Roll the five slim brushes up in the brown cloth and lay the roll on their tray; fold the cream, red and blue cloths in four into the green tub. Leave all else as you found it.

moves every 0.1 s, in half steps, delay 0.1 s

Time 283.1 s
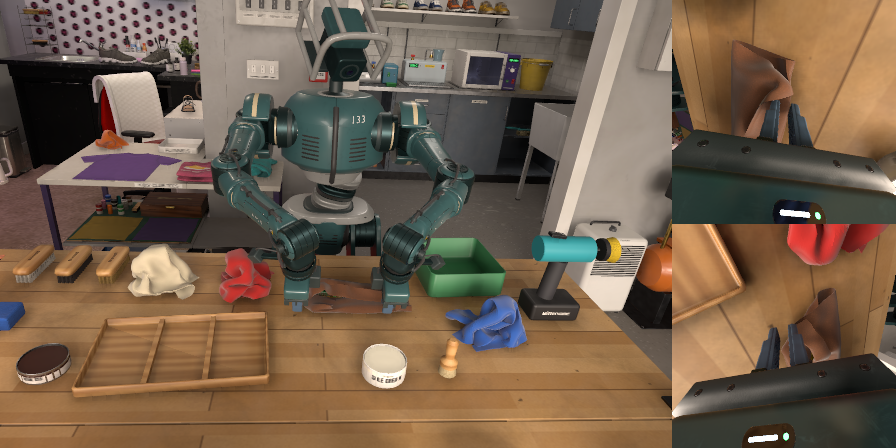C526 R486649456499592539498461592014e444591496 L533648458499592539503539408014e571591501

R499502494494500501500 L501500493496500500500
R499502494494500501505 L501502493494500501506
R501502493493500499500 L499502494493500499500
R501502493493500499506 L501502493491500500506
R499502492491500500500 L500500491491500500500
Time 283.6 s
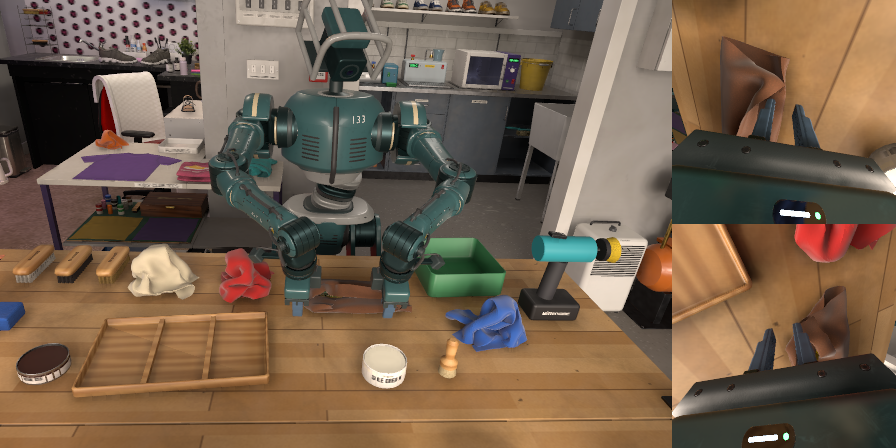C526 R486649454499594533497467594030e443591496 L533648456500594534503534406030e572591502

R499500492491500500500 L500500491492500501500
R500500491494500501500 L499500492492500501500
R501500488494500501500 L500500491493500499500
R501500488491500500500 L501500487493500499500e500492500
R499500487491500500500 L501500487491500500500e504490500
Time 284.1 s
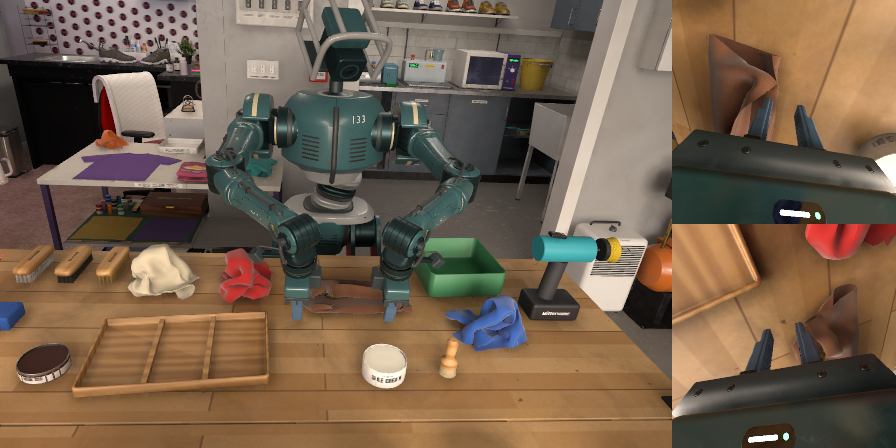C526 R486649452499596526497474596032e441590496 L534648453500596526503526404032e574590502

R499500487491500500500 L501500487491500500500
R501500487491500500503 L501500487491500500500
R500500485491500500500 L499500487492500501500
R501500487493500499500 L499498487492500501500
R500500491494500501500 L501498488493500499500
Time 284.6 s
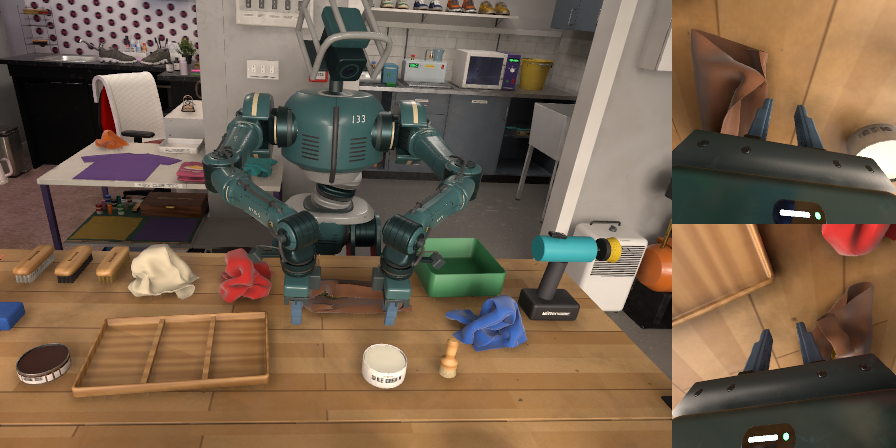C526 R486649448499598518497482598035e439589496 L534648449499598518503518402032e575589502

R500498491491500500500 L500498491491500500500
R500494491489500500500 L499496494491500500500
R501488493489500500500 L501490493491500500500
R502482495489500500500 L501484493489500500500
R500474496489500500500 L500480496489500500500
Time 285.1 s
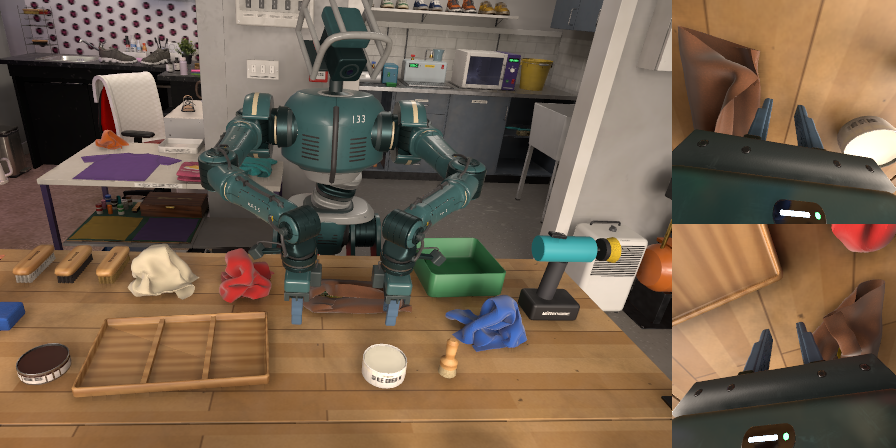C526 R487647446499600509497491600035e437588496 L534647447500599510503510401032e577588502

R500470496491500500500 L499476498489500500500
R500470496491500500500 L500476496491500500500
R503476497493500499500 L500480496493500499500
R503482497493500499500e493482499 L501486497493500499500
R502490499 L501492497
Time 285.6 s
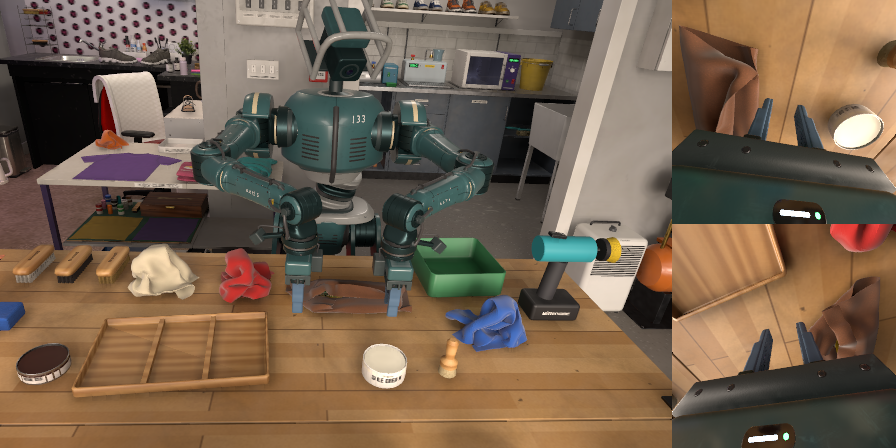C526 R487640445500600501497499600035e433585496 L534641446500600501503501400032e581585503

L500498500
R498500501
hold
R500500500 L500500500
hold
R507502501502500499494 L500502500501500502497
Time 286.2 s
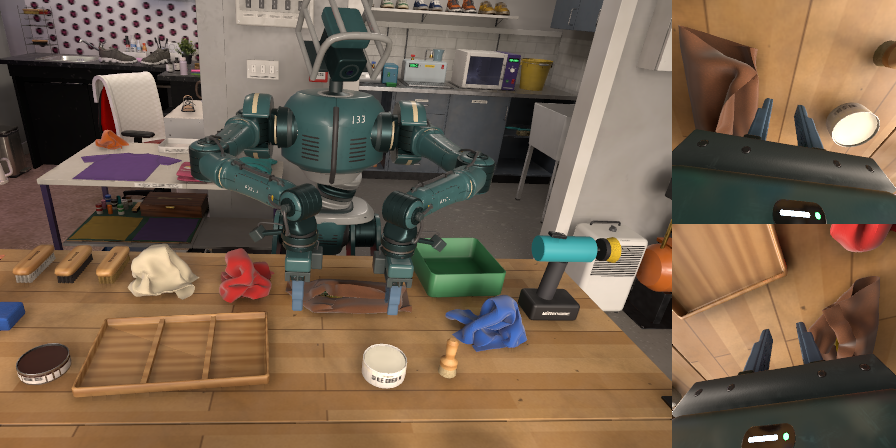C526 R487639444500600500497500600035e432583496 L534640446501600500503500400032e582585504

R516504502504500498500 L501506502504500505500
R526506504507500495490 L502510504505498507494
R532508503508500492500 L500512504505498507500
R537508504508500492494 L500512504508500508495
R537508505508498492500 L501512506508500508500
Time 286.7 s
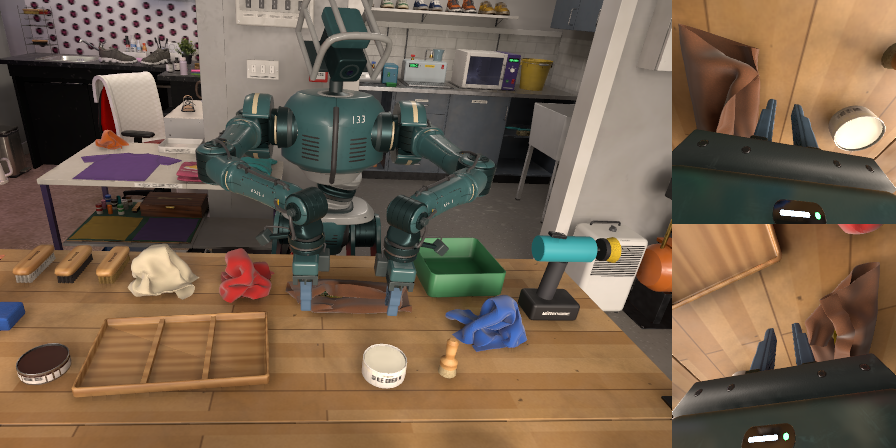C526 R491640445503600503497497600023e437584496 L534642447497600503504503400023e582586504

R535510504508498494495 L501514506508500508494
R530512504507500497500 L501514506507500506500e500502500
R525512507505500498500 L501514506506500504500
R518512507504500498500 L501510506505498502500
R516514506504500500497 L500512509506500499497
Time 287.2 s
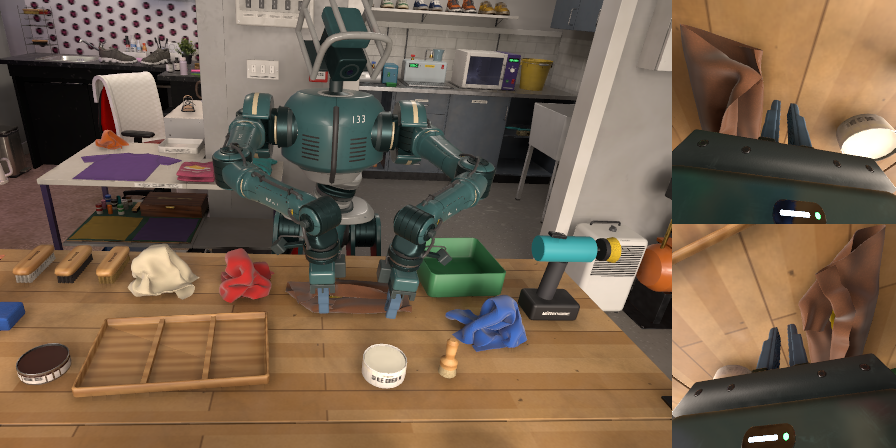C526 R501643447508599511496489599012e445587496 L534646448491599510503510401012e583588504

R516518506504500500500 L500512509
R512520508504500500500 L500514509504500500500
R512518508504500500500 L500512509
R510516507 L500512509504500500500
R510516507502500499500 L501510508
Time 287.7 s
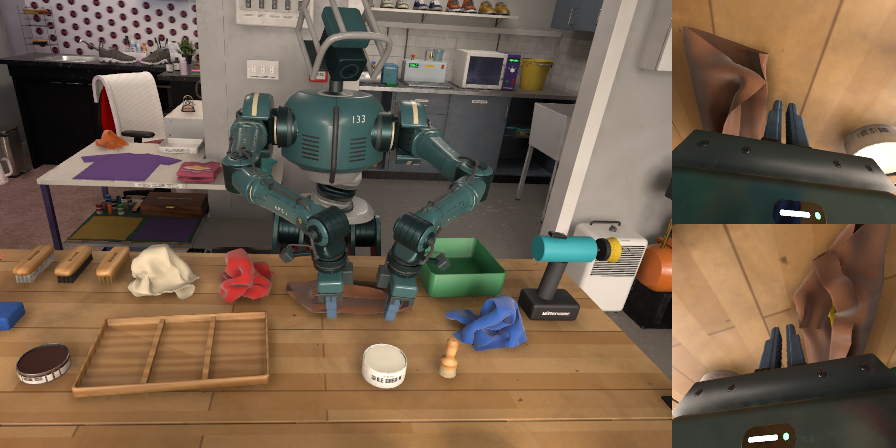C526 R505648449508598516496485599008e451589496 L534649451490598514503515401007e582590504

R507516506503500501492 L499508507502500499493
R507512506503500501500 L501506506502500499500
R504508505502500499500 L500506504
hold
hold
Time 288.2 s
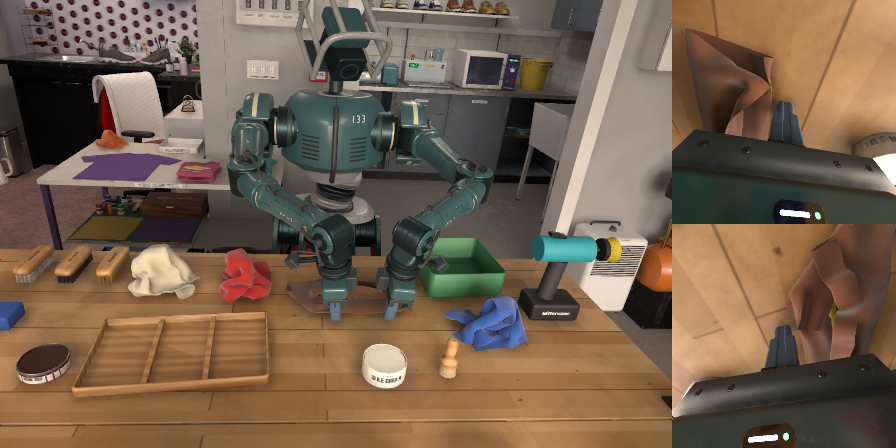C526 R507651450508598518496483598000e453591497 L534651452491598517503517402000e582591504

hold
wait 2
R499502503 L500500504
R500502509 L500502509
R500502511 L498502510
R500502511 L499502512
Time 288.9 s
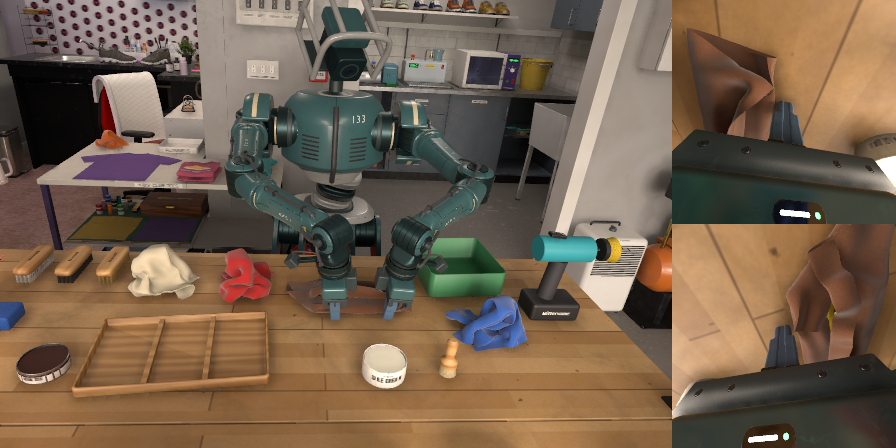C526 R507652451508598518496483598000e451592497 L534652454491598517503517402000e583592505

R500502511 L500502511
R500500511 L501500508
R500500511 L500498509
R500498509 L500498509
R500498509 L500498509
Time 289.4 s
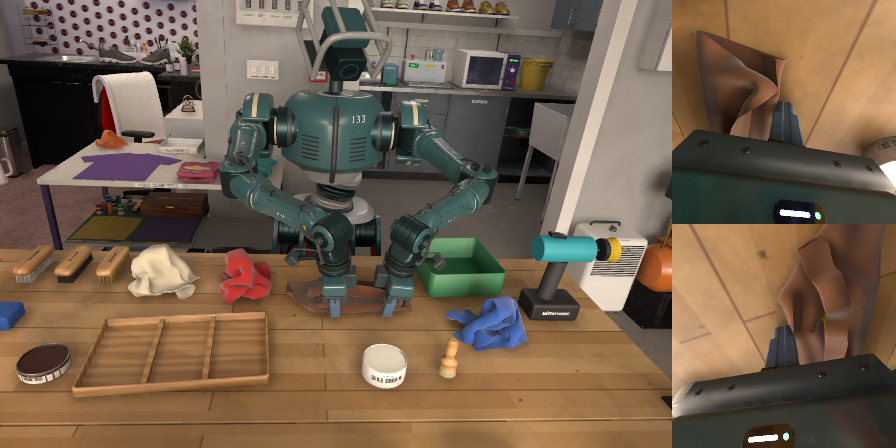C526 R507652454508598518496483598000e448592497 L534652456491598516503517401000e585592506

R500498509 L500498509
R500498509 L499498507
R499496507 L499498507
R501498506 L501498506
R500498504 L502498504
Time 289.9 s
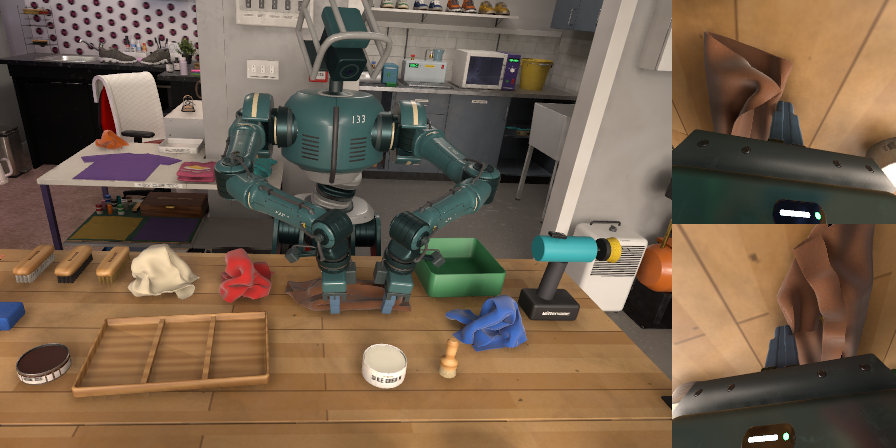C526 R506651456508598518496483598000e446593497 L533651458491598517503517401000e587592506

hold
hold
hold
hold
hold
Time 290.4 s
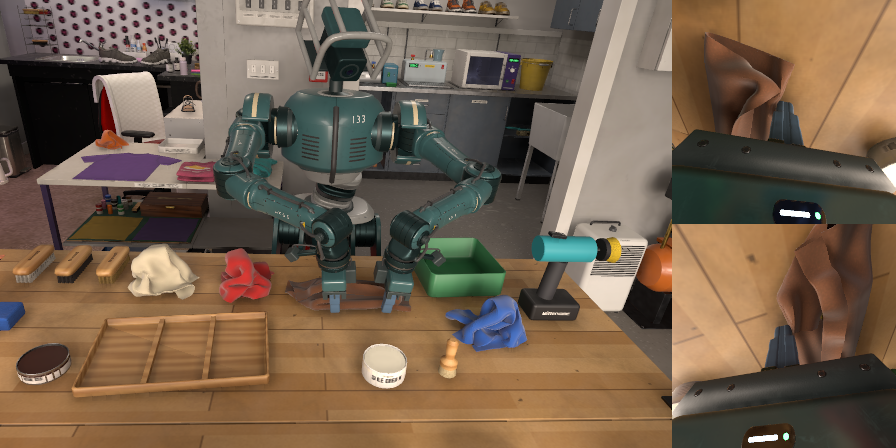C526 R506651457508598518496483598000e445593496 L534651459491598517503517402000e588592507

hold
hold
hold
hold
hold
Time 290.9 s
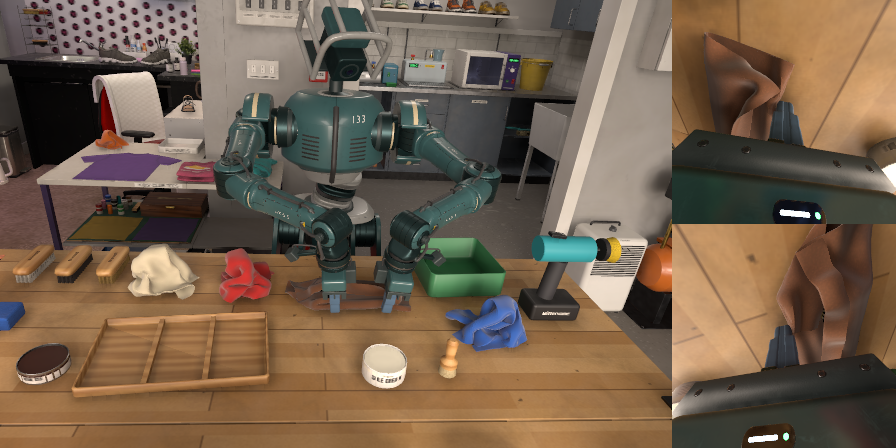C526 R506651457508598518496482598000e445593496 L534651459491598517503517402000e588592506

hold
hold
hold
hold
hold
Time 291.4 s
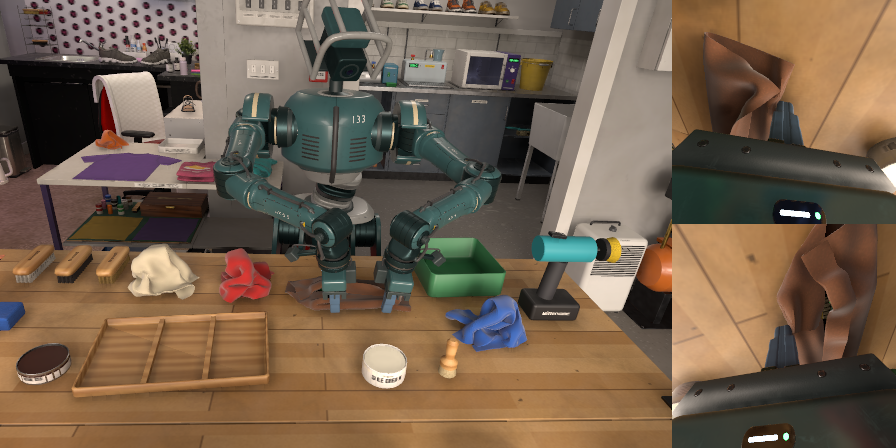C526 R506651457508598518496482598000e445593496 L534651459491598517503517402000e588592506

hold
R499494498498500501500 L499494498
R499488494 L500488496498500501500
R498484495496500500500 L499484494496500500500
R498482496494500501500e487484499 L500484496496500500500
R497482497494500501500e487484499 L499484498494500501500
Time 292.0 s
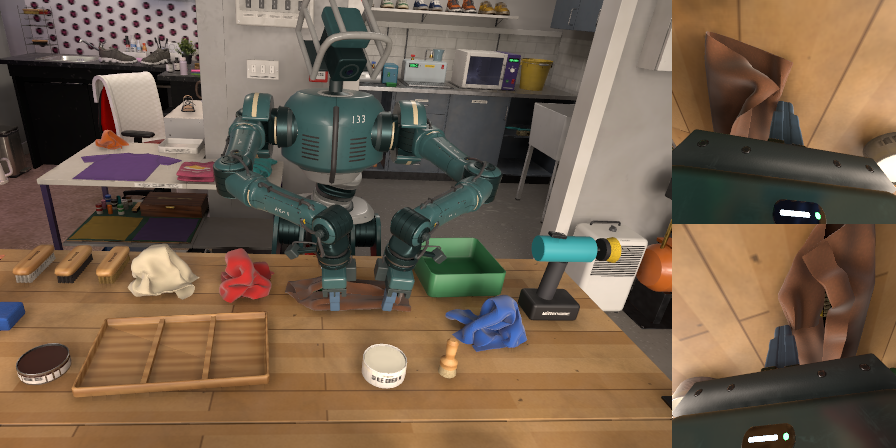C526 R506649456508598516496484599000e445591496 L534649458491598515503516401000e588591506

R496482502496500500500e485490500 L498484501494500501500
R494484507496500500500e478492501 L498486505496500500500
R492486508496500500500e477492502 L497488508495500498500
R492488508493500499500e474492500 L498488510493500499500
R493490510493500499500 L499492512494500501500
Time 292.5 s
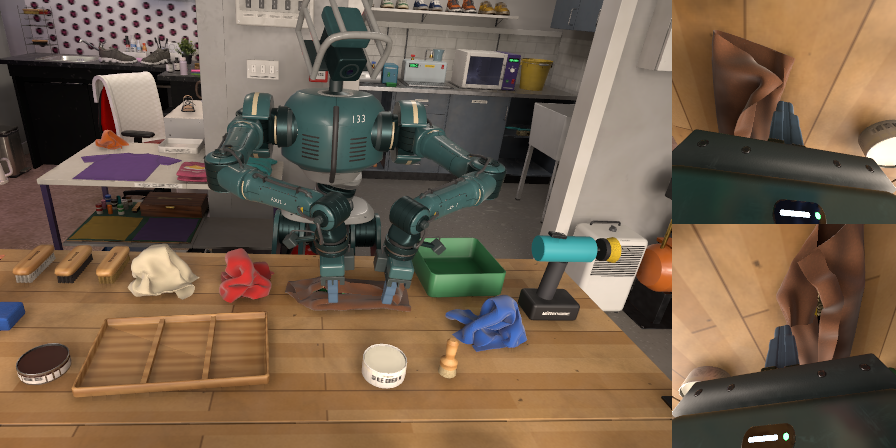C526 R505644457508599511496490599000e440588496 L533645459491599510503510401000e590588507

R492496512492500501500 L497498512492500501500
R491500515491500500500 L497500512491500500500
R492504517491500500500 L498502516491500500500
R493504514493500499500 L497502514491500500500
R498502510 L500502509
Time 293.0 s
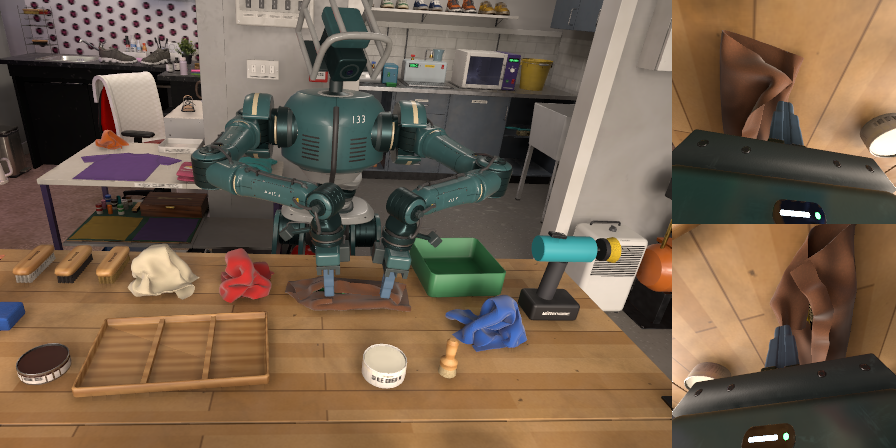C526 R503643460508600502496498600000e433587497 L532644462491600502503502400000e595588510

L499502503
hold
hold
R501504502 L499502503
R499508503499500503500 L500506504e503496501
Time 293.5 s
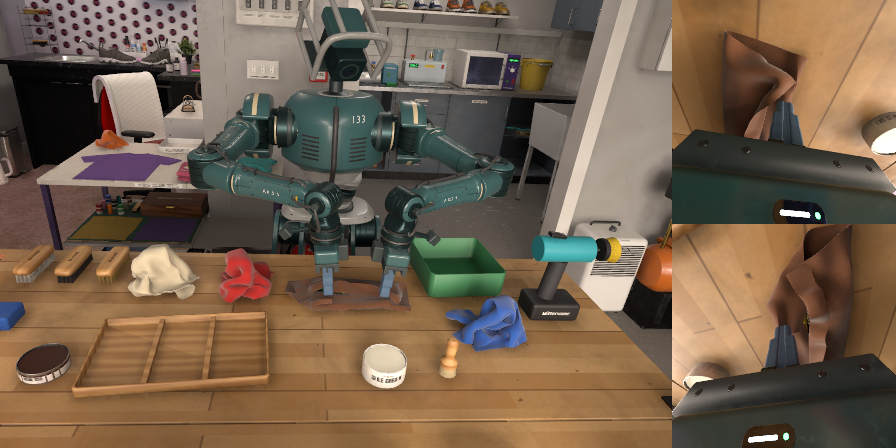C526 R502644462509600501496499600000e431588497 L532644463491600500504500400000e596588510

R499510503 L501510506
R500512504 L501510506501500497500
R500514504501500502500 L501512506
R499512503 L499512503499500498500
R500512500499500503500 L500512500499500498500
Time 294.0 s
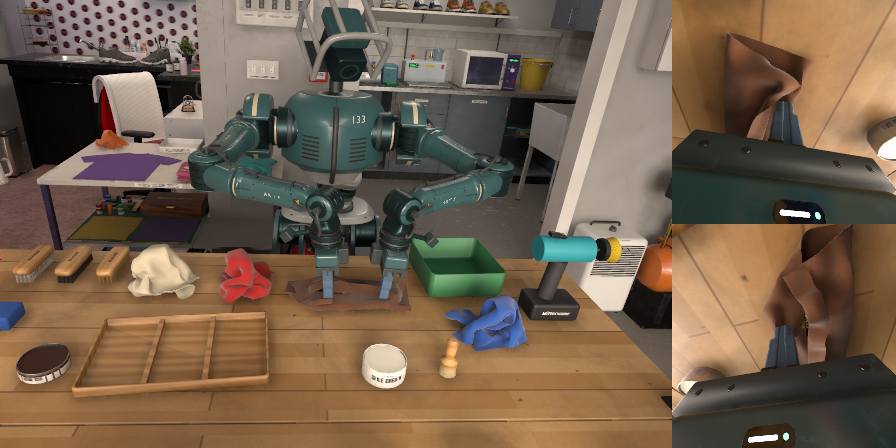C526 R502647463507600501496500600000e431589497 L532647465492600500503501400000e596589510

R500512500 L500512500
R499512498 L500514500
R498514496501500502500 L499514498501500497500
R498512496 L501516497
R498514496 L501518497
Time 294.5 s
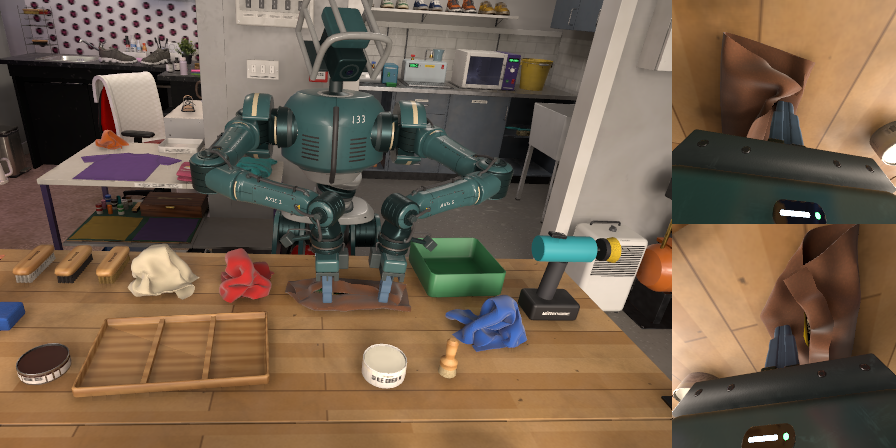C526 R502649462506600500496500600000e432590497 L532649465494600500504500400000e595590510

R497516493 L500520496
R494516492 L501520493
R492518491 L501522488
R491518489 L501522487
R488518488 L503522486
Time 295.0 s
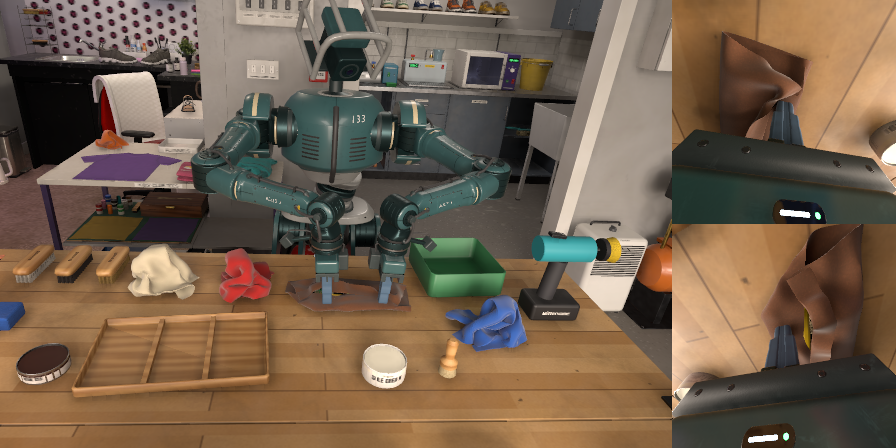C526 R502649462506600500496500600000e432590497 L532649464495600500503500400000e594590509

R488520488 L503522486
R487520486 L503522486
R487520486 L502522484
R485520485 L504522483
R483520481 L505522482
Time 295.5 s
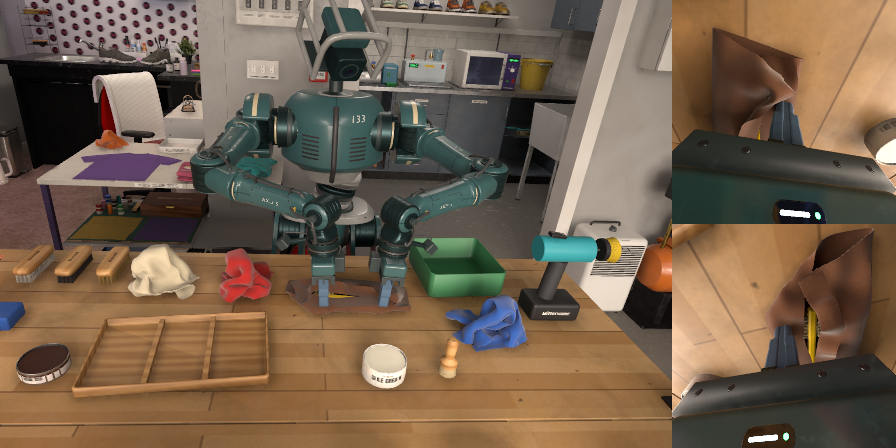C526 R500649459506600500496500600000e432591497 L532649461494600500503500400000e592590508

R484518483 L505522481
R485514487 L505522482
R485514487 L504524489
R487514486 L505522487
R492506486 L505522487
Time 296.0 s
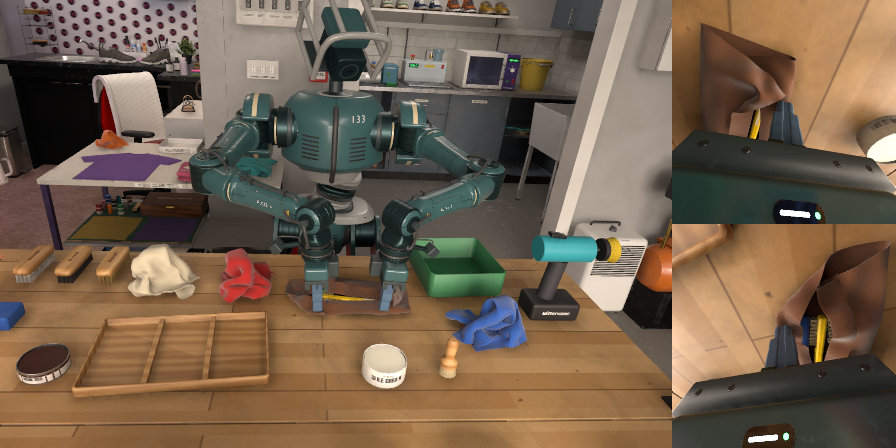C526 R496651455506600501496500600000e431591497 L532649457494600500503501400000e590590507

R493500490 L504522489
hold
L505522496
hold
hold
hold
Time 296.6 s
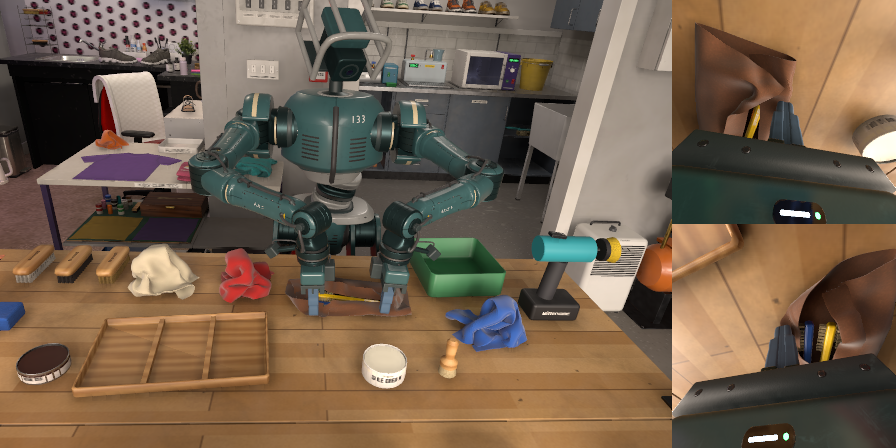C526 R495652454505600500496500600000e431591497 L532649455494600501503501400000e589590507

hold
R502504495
hold
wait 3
L504516498
L504508498
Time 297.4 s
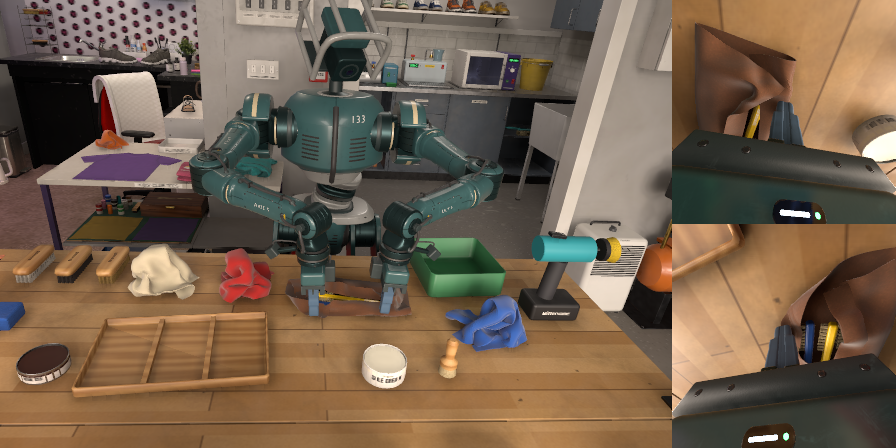C526 R495652453505600500496500600000e432591497 L532649455494600500503501400000e589590507

L504502498
L501494497
L500488496
L499484494
L499486494
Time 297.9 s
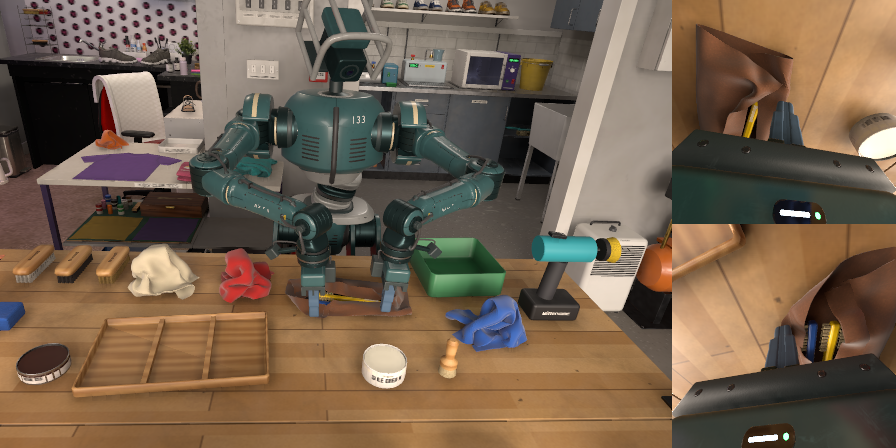C526 R495652453505600501496500600000e432591497 L532647454494600500504501400000e589589507

R500502500 L499488494
L500494496
hold
L500500500
hold
R500500500 L502500499
R499492503e497490499 L511498504499500498500
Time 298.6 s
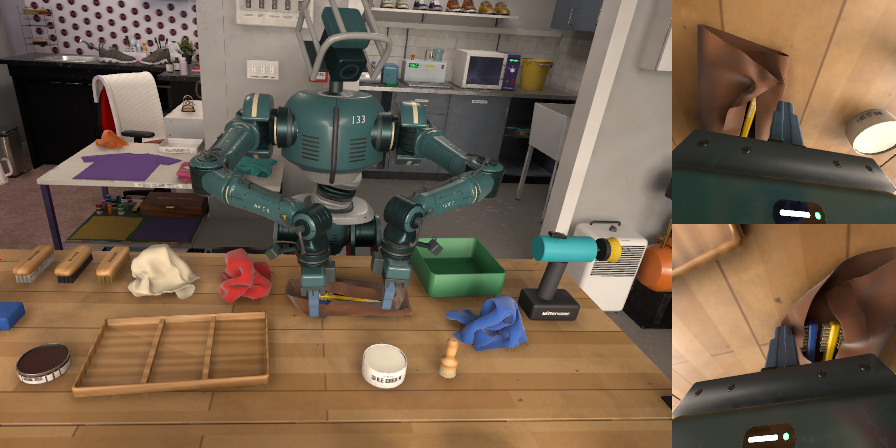C526 R495652453505600501496500600000e432591497 L532645453494600500503501400000e589588506

R497484503499502503500e496484500 L517498510
R497478503500502504500e501482497 L524496516498500496500
R496478506500500504500 L530496518500500496500e528492514
R496480506 L530496518500500496500e525486511
R492484508499500503500 L526498519
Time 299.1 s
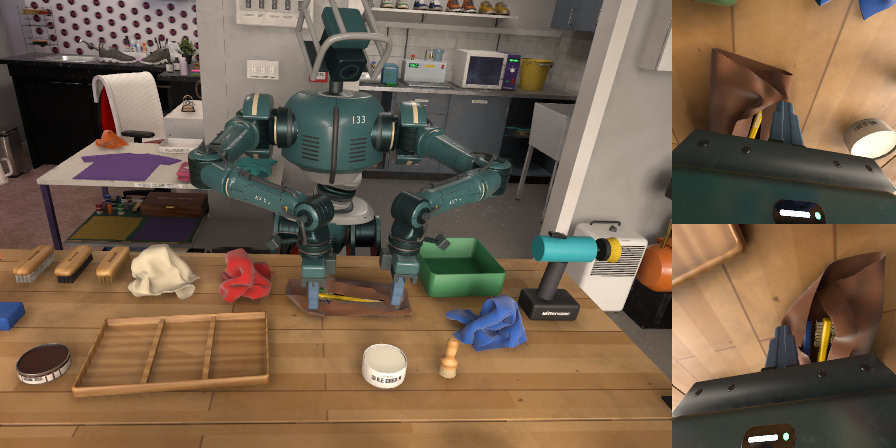C526 R495648454503600500497500600000e431588497 L538644456497600500503500400000e593587509

R489490516 L522502521501500497500
R487494521501500502500 L519502522
R485498526501500502500 L515506524501500497500
R483500531 L515508524
R485500531501500502500 L511508521
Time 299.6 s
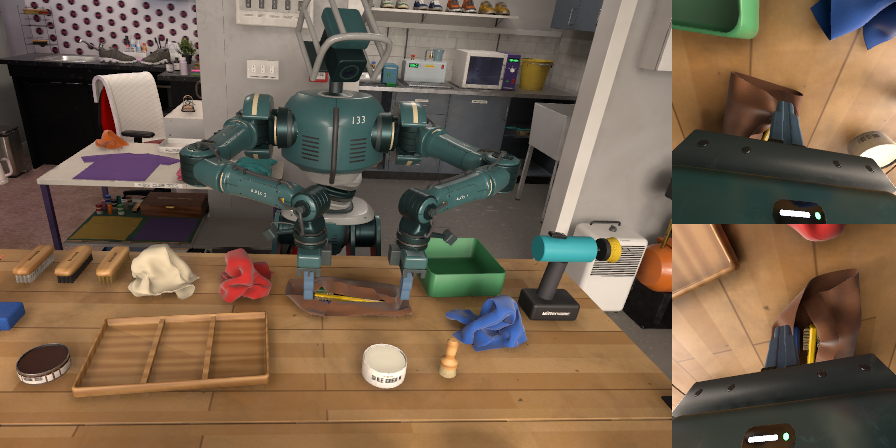C526 R491645460501600500497500600000e426586498 L544645463500600500504500400000e600586512

R487502525 L508510518
R494510516501500502500 L503514512
R498518510 L503518507
R501522506 L502518504
R500522504 L502516504499500498500
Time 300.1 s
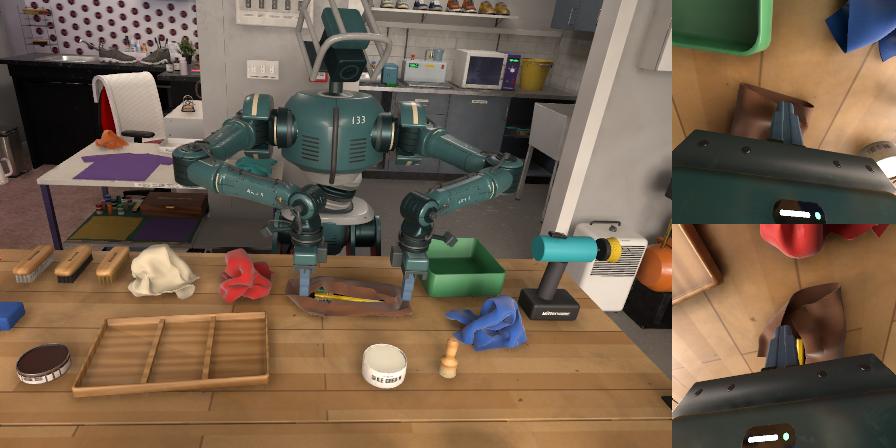C526 R489648465500600500497500600000e422587499 L545648466500600500504500400000e603588515

R501514502 L501510502
R500506500 L500504500500500500500
hold
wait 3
R500498500
R499498503
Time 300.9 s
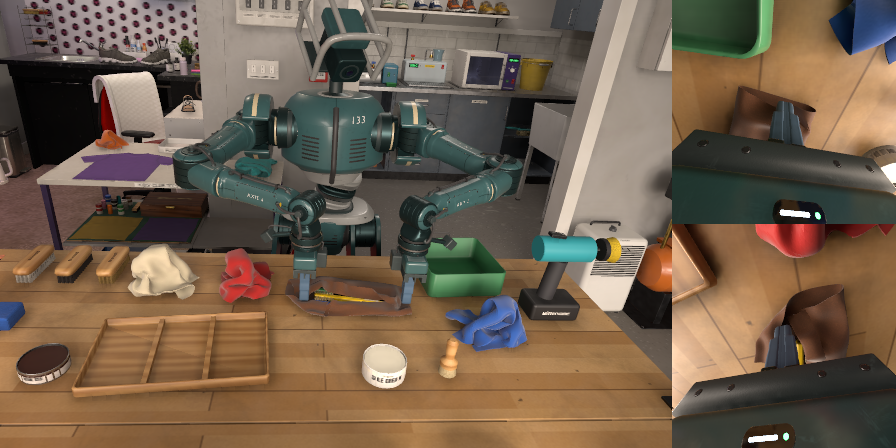C526 R489650465500600500497500600000e422589499 L546650467500600500504500400000e603589515

hold
R500500500
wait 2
R500502500 L500502500
R500506500 L500504500
R500510500 L500508500
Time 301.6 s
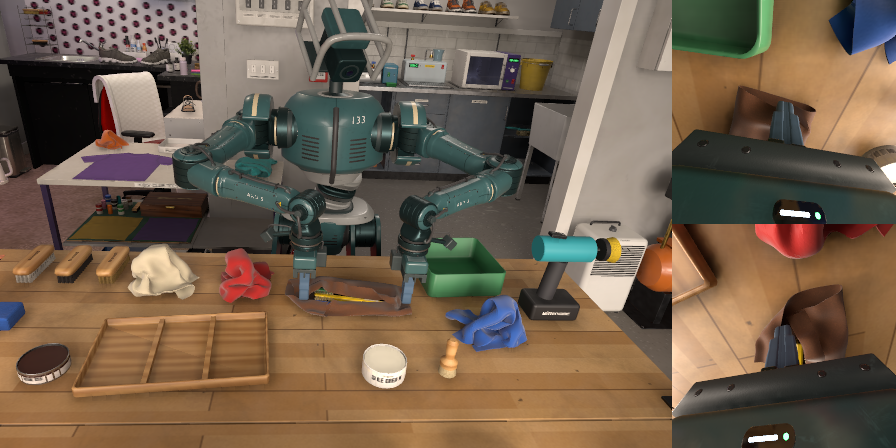C526 R489650465500600500497500600000e422589499 L546650467500600500504500400000e603589515

R500510500 L500508500
R500506500 L500506500
hold
R500502500
hold
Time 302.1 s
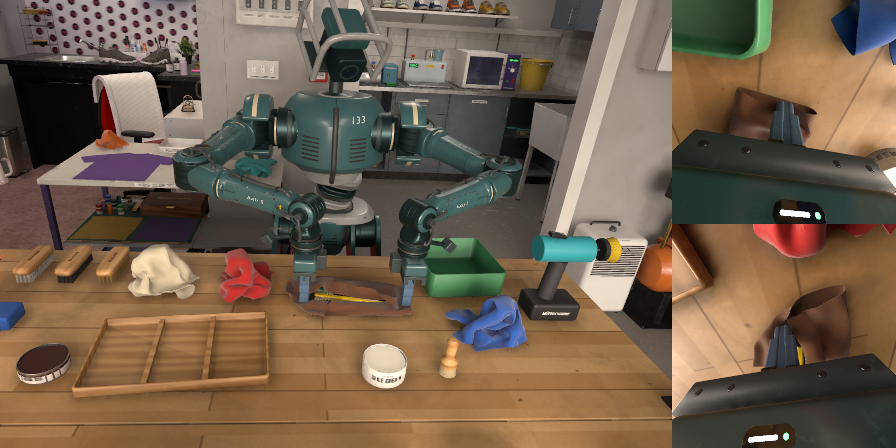C526 R489652465500600500497500600000e422590499 L546652467500600500504500400000e603589515

hold
hold
R499500498 L499500498
R496500495 L499502494
R494500492 L500502489
R493502490 L500500489
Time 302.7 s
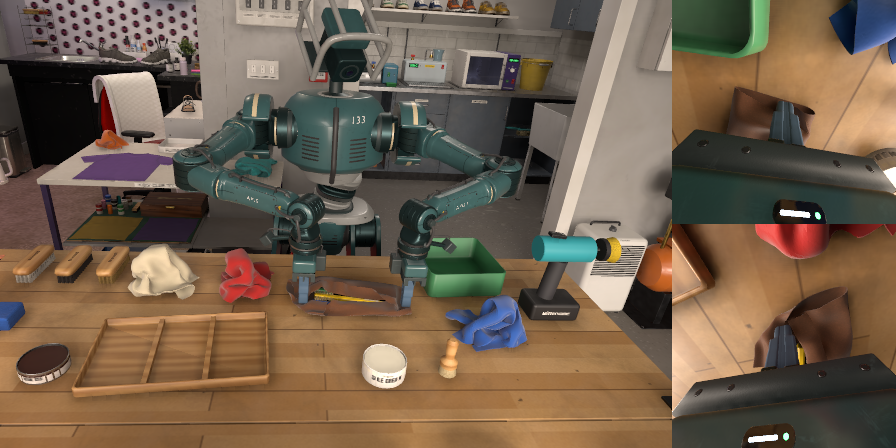C526 R488652465500600500497500600000e422590499 L545652466500600500504500400000e603589514

R496502491 L500500489
R496500491 L501500488
R495500489 L501500488
R495500489 L500500489
R498500490 L499500487
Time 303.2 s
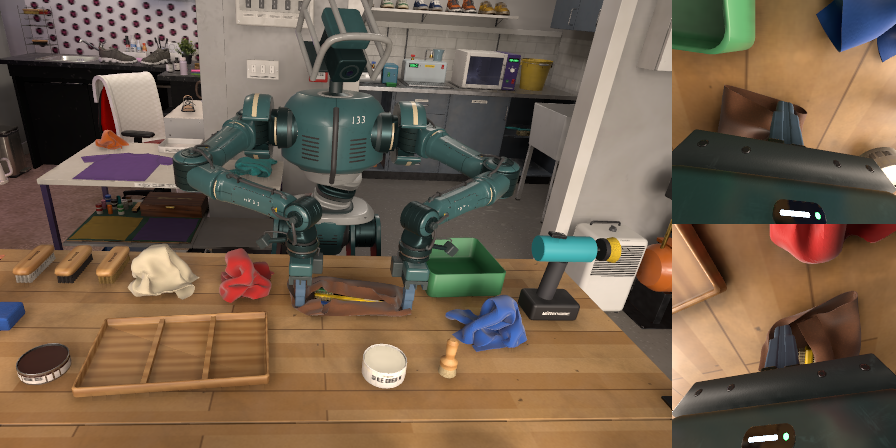C526 R487652462500600500497500600000e422590499 L546652463500600500504500400000e601590513

R497500488498500501500 L501500488498500501500
R495500489 L501500488
R495500489 L500500489
R495500489 L500500489
R497500488497500499500 L501500488
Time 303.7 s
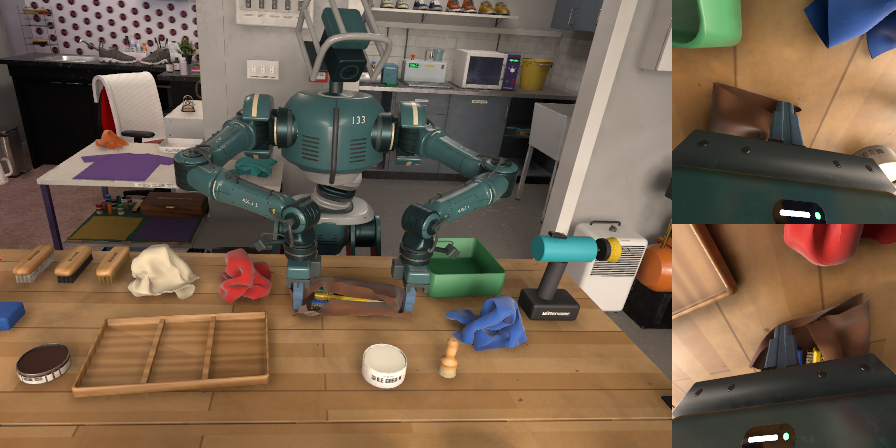C526 R486652459499600499497501600000e422590499 L546652459500600499504499400000e600590512

R498500490 L500500489497500499500
R495500489 L500500489
R495500489 L501500488
R497500488 L501500488
R497500488 L500500489498500501500
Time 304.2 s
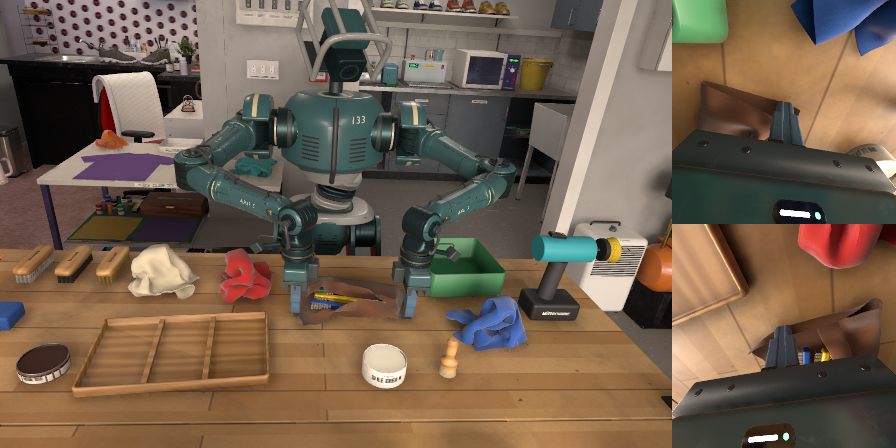C526 R485652456500600498497502600000e423590499 L546652456500600498504498400000e598590512

R496500491498500501500 L500500489
R496500491 L501500488
R495500489497500499500 L501500488
R497500488 L501502488497500499500
R497500488 L500500489
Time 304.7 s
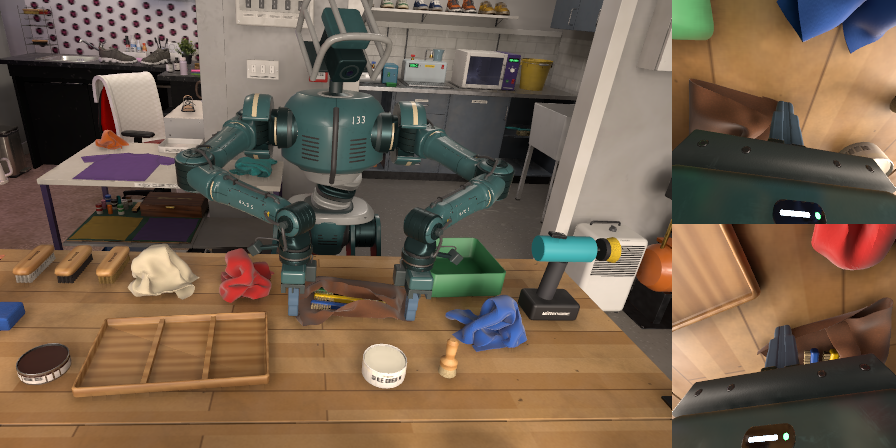C526 R484652453500600497497503600000e423590499 L546652453500600497504497400000e596590511

R497500488 L500500491
R495500489498500501500 L501500488
R496500491 L500500489
R498500490 L500500489498500501500
R497500488 L501500488
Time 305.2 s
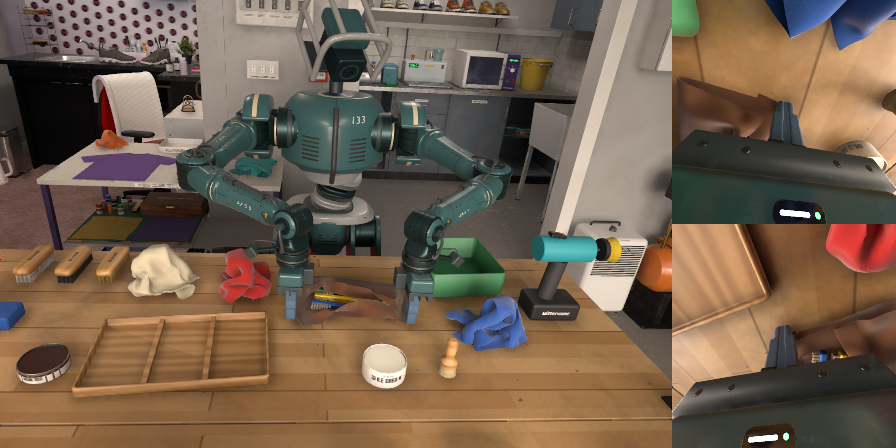C526 R483652450500600496497504600000e424590499 L546652450500600496503496400000e595590510

R497500488497500499500e502492499 L501500488e494492496
R496500491 L500500489497500499500
R496500491 L500500489
R497500493
R501500497
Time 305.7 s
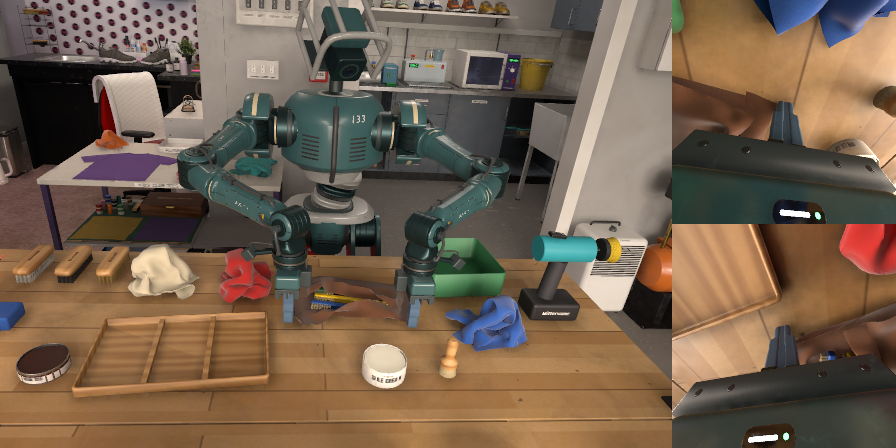C526 R482652447500600495497505600000e424589498 L546652447501600494504494400000e593589509

hold
hold
R498490501 L499492498
R497478499 L497482499
R497472499 L493476499
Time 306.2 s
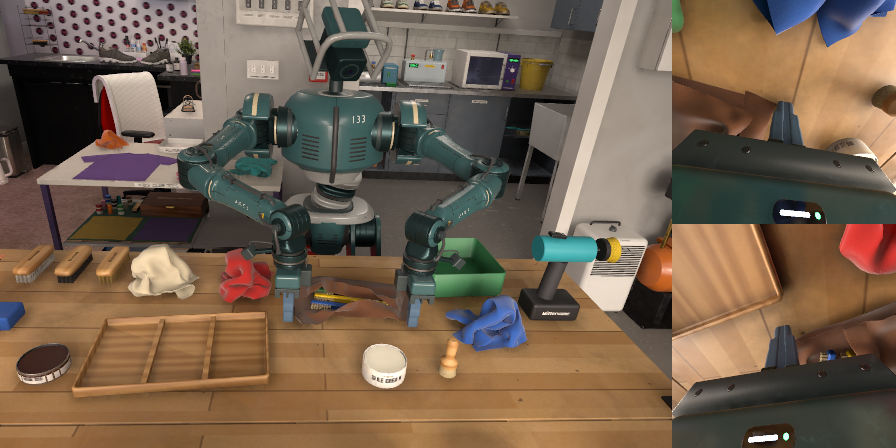C526 R482651447500600495497505600000e424589498 L546651447501600494504494400000e593589509

R498474501 L491474500
R500478500 L485474500501500502500
R501482497 L477478503503500501500
R505484496499500498500 L468480507503500503500
R505486498500500496500 L460478509504500505500
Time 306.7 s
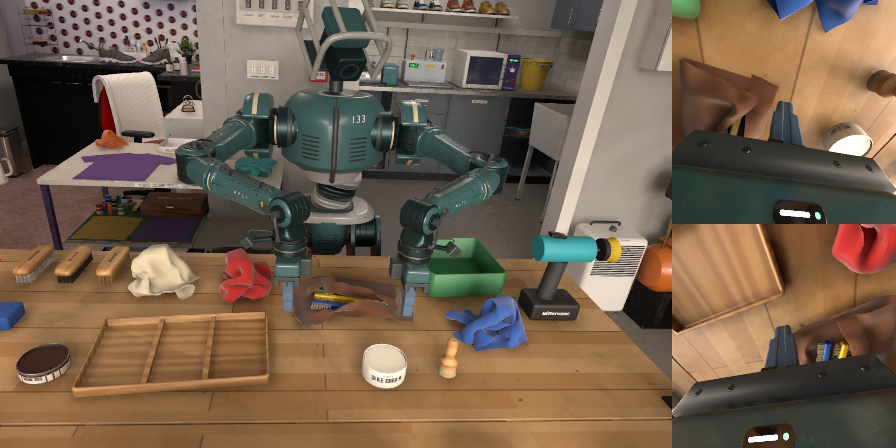C526 R482645447500600495497505600000e424586498 L543645448500600495504495400000e591586508

R507488497500500496500 L455478511504500505500
R507490495500500496500 L451482513504500505500
R507492497500500496500 L454488514503500503500
R507496497500500496500 L458492514503500503500
R507498497 L461496515502500504500
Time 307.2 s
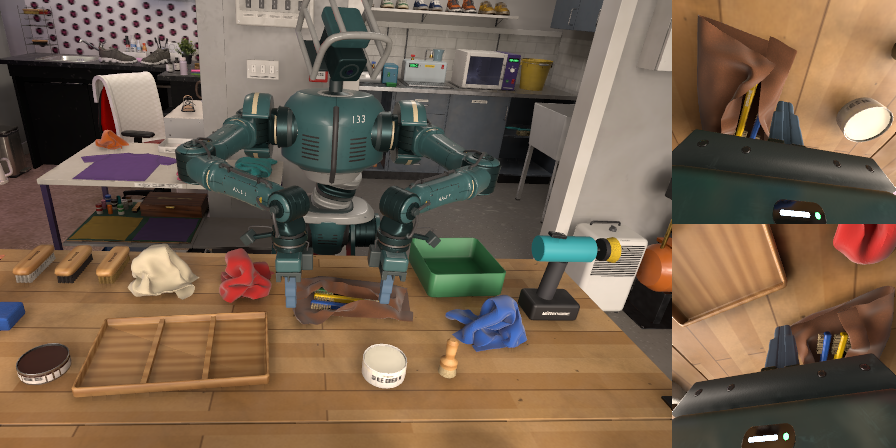C526 R484642446505600495497505600000e424585498 L529640451496600499504499400000e586585505

R506500499501500497500 L464502518500500504500e489494494
R506500499 L465504520e492496497
R506502499498500496500 L467504519499500503500
R506502499 L469506518502500504500
R505502498501500497500 L472508517
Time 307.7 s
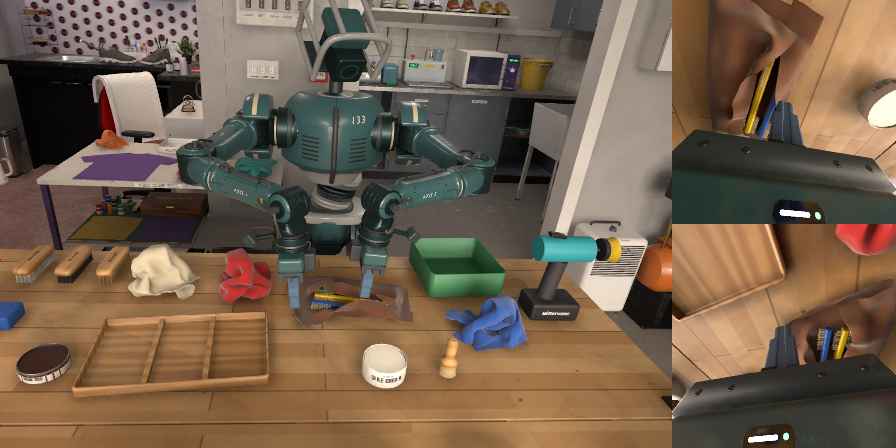C526 R485642445507600494497506600000e425586498 L520640456493600499504499400000e582585504

R505502498 L478508514
R504504500 L484508509498500501500
R503504501 L491510504
R503506501 L495514502
R502508499 L496518500
